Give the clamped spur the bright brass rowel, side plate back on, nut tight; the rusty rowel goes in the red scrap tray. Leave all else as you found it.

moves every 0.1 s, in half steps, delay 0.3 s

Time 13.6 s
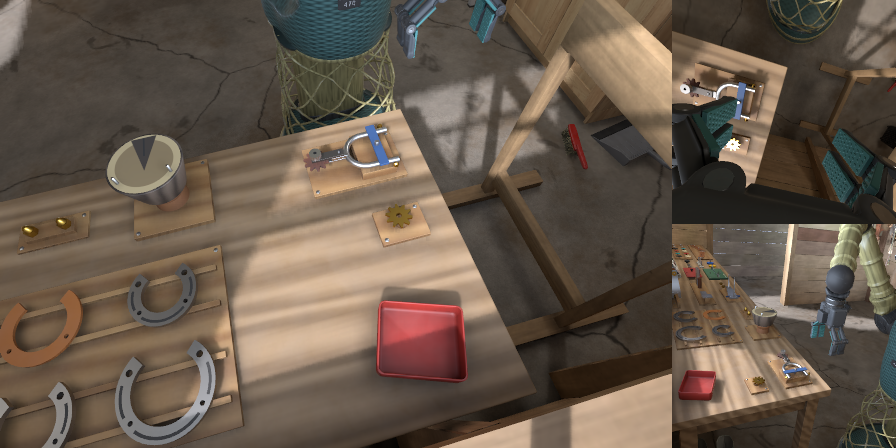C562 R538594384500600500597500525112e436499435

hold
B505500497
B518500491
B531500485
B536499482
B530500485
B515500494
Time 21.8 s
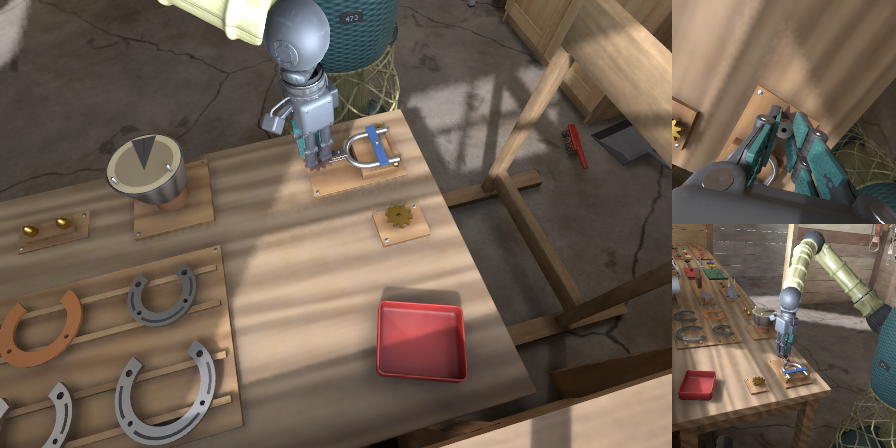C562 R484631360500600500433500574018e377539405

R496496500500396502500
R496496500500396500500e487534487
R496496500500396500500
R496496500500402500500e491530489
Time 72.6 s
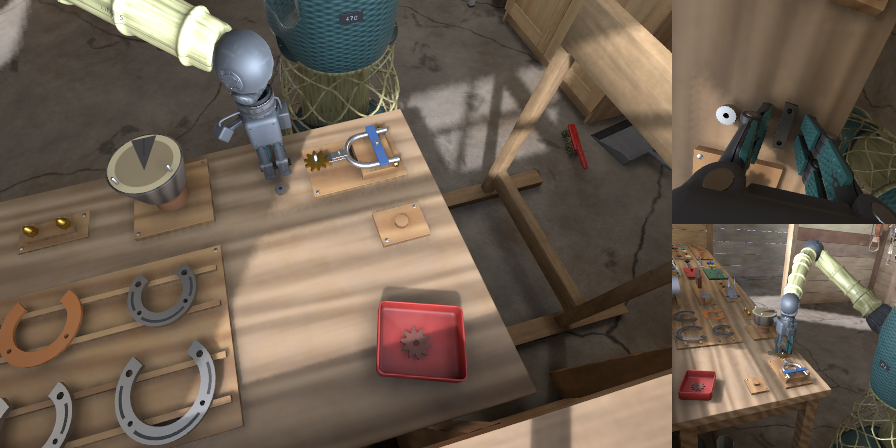C562 R462645366500600500475500597040e359548414

R500500500500500500460
hold
hold
hold
hold
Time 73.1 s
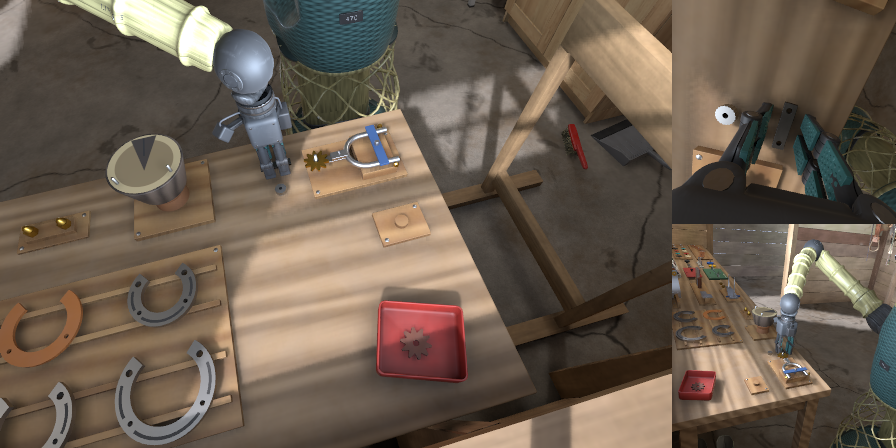C562 R462645366500600500475500597022e359548414

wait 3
R502488500
R502470500
R510438501
R522412498e511468513
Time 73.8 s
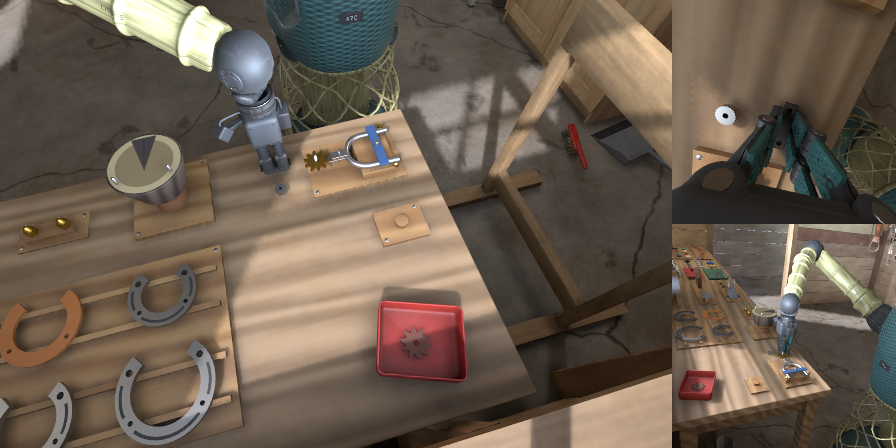C562 R462645366500600500475500597016e359548414

R546416493e536462496
R571440491e560456478
R593472487e582458460
R599496486500498500500e591466451
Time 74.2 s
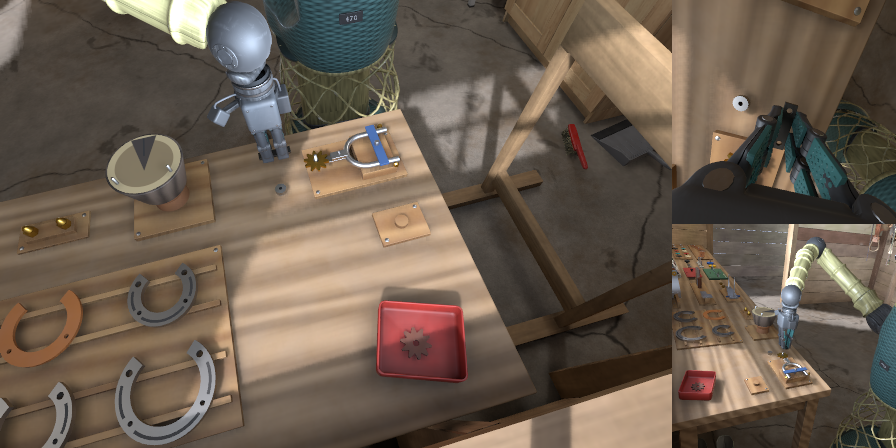C562 R466630366500600500475500597016e362541416

R583514488e576482456
R556522492
R526520497
R506512497
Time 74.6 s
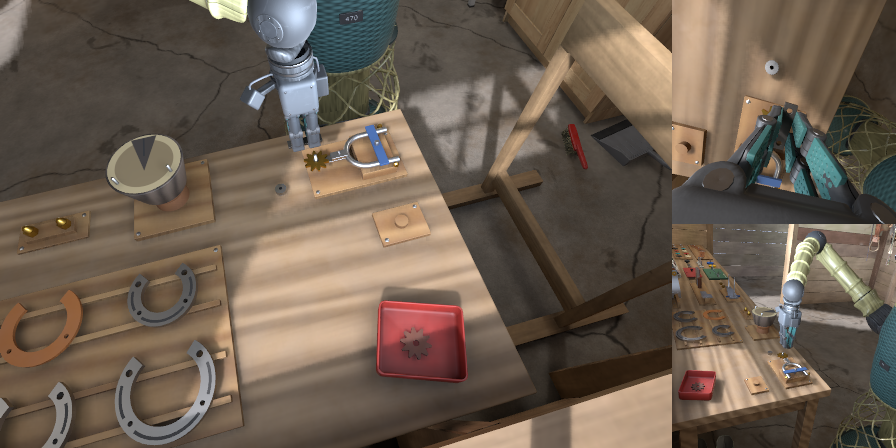C562 R485625363499600500474500597016e381534407

R500506500
hold
R500500500
hold
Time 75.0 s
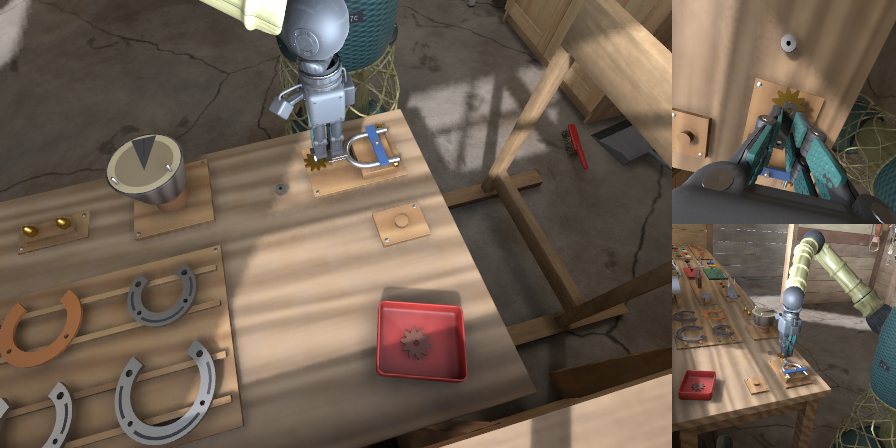C562 R490629362500600500474500597016e384534405

hold
hold
R500506502
R500512502
R500510500
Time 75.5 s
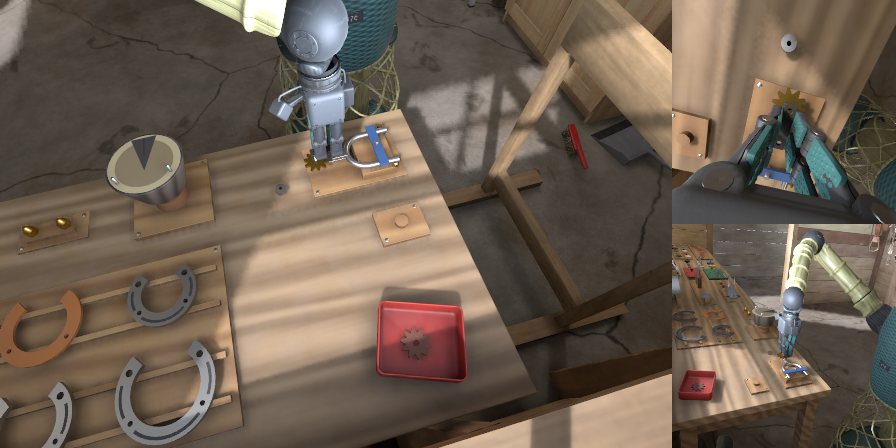C562 R490629362500600500474500597016e384534405

hold
hold
R502498502
R502500502
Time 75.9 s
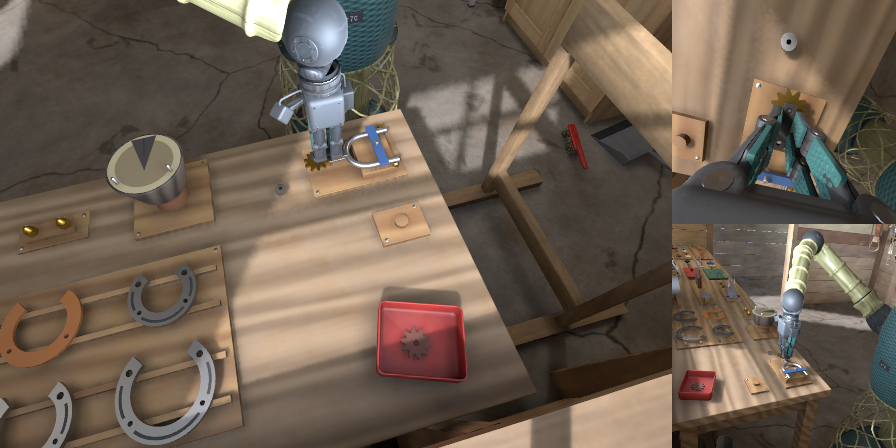C562 R490631362500600500474500597016e384534404

R500510500
R500520500
R502516500
hold
hold
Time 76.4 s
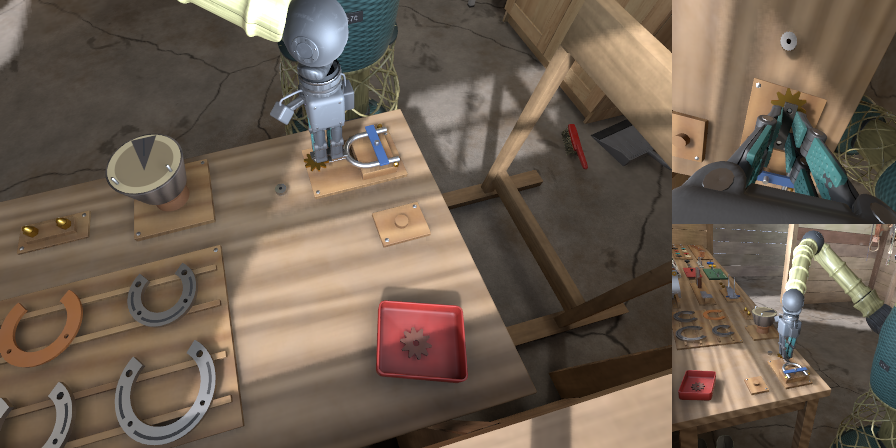C562 R490632362500600500474500597016e384535403

R500500502500500500524
hold
hold
hold
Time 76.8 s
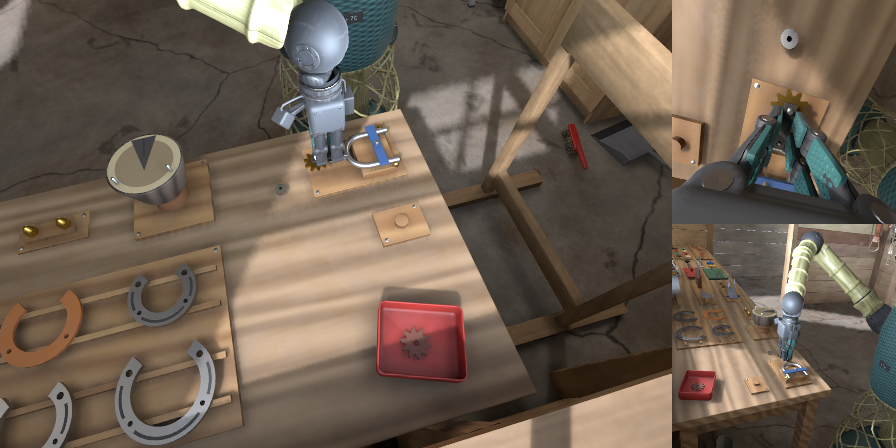C562 R490633362500600500474500597016e384535403

hold
hold
R500482500
R498464498500496500500e489496509
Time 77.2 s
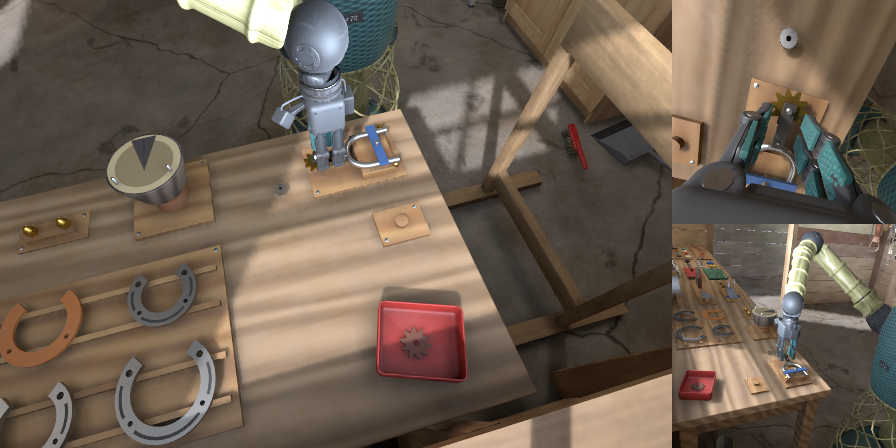C562 R490633362500600500474500597040e384535403

R481460490500478500503e471510509
R462470480500454500500e457526508
R445484469500432500500e444542508
R436494466500418500500e440552506
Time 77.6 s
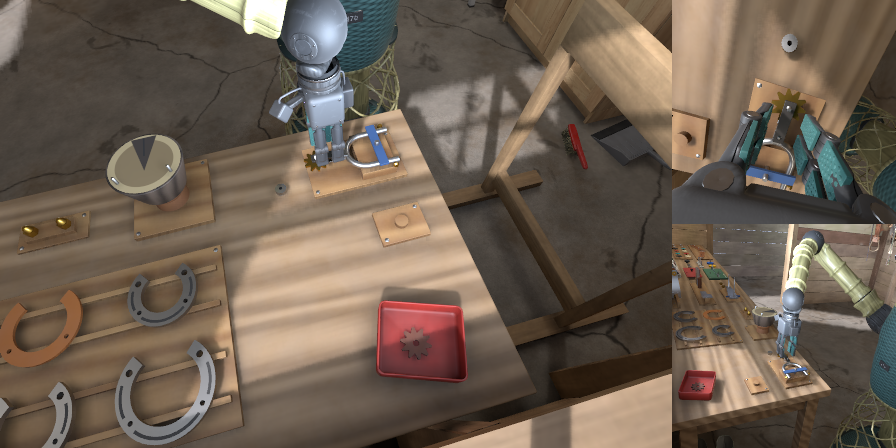C562 R489627361500600500467500594042e381535405

R436506466500412500500e442556504
R436520466500408500500e448560501
R447534471500414502500e458556498
R464550482498428502500
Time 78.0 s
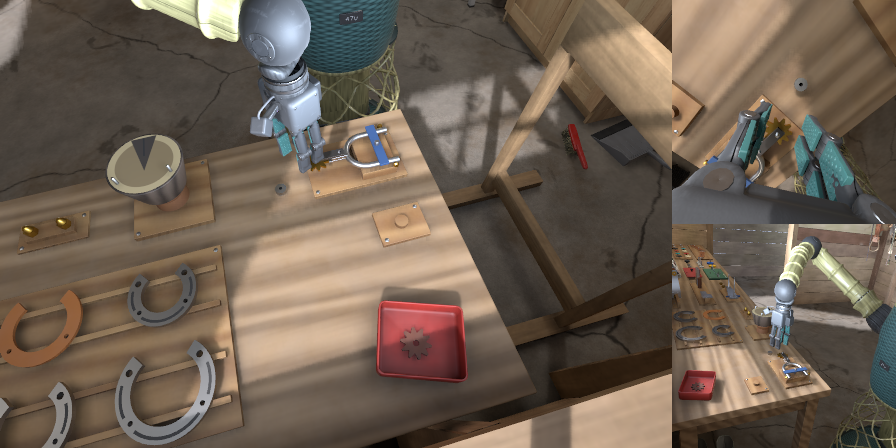C562 R475626354501600500421500561043e369546406

R485548491498450500500
R496530498500476500500
R500512500
hold
